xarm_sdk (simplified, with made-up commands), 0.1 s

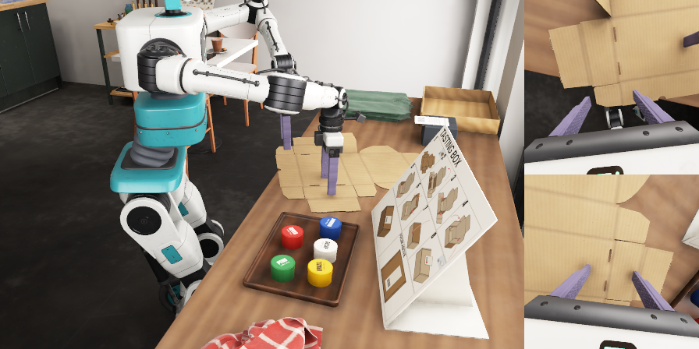R 492 -136 18, 0 -6 -100, -2 -100 6, 99. L 394 125 44, 4 -6 -100, -2 -100 6, 100. Base. Camera 224 -1336 685, 5 88 -47, 100 -7 -1
right.set_servo_cartesian([492.1, -136.4, 17.6, 176.8, 0.0, -1.1])
right.set_gripper_position(657)
left.set_servo_cartesian([393.7, 125.2, 43.7, 176.4, -2.5, -1.3])
left.set_gripper_position(664)
base.move(0.0, 0.0, 0.0)

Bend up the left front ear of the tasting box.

right.set_servo_cartesian([491.4, -136.7, 6.5, 175.0, 0.2, -1.3])
right.set_gripper_position(664)
left.set_servo_cartesian([385.6, 127.3, 41.4, 177.0, -2.6, -1.4])
